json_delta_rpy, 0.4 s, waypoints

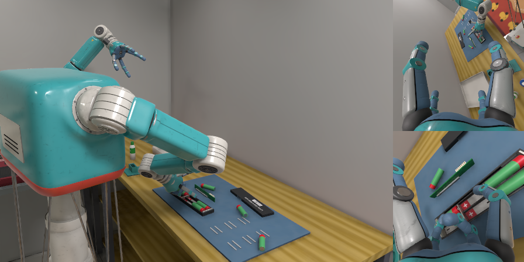R 431 -118 42, 74 -13 -66, -66 6 -75, 67, tips 0 -98 106, 43 0 123, 0 -17 79, -43 0 123. L 459 298 507, 14 -81 -57, -97 0 -25, 126, tips 0 73 123, 73 0 123, 0 -73 123, -73 0 123. Camera -359 -981 619, 67 69 -27, 72 -69 1

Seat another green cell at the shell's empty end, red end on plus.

{"right": {"position": {"x": -0.9, "y": -0.6, "z": -5.8}, "rotation": {"roll": -0.2, "pitch": 0.2, "yaw": 0.0}, "thumb": {"thumb_x": 0.0, "thumb_y": -0.5, "thumb_z": -0.5}, "index": {"index_x": 0.3, "index_y": 0.0, "index_z": -0.2}, "middle": {"middle_x": 0.0, "middle_y": 0.0, "middle_z": -0.1}, "ring": {"ring_x": -2.9, "ring_y": 0.0, "ring_z": 1.0}}, "left": {"position": {"x": 0.9, "y": -1.1, "z": -0.5}, "rotation": {"roll": 0.0, "pitch": 0.1, "yaw": 0.3}}}
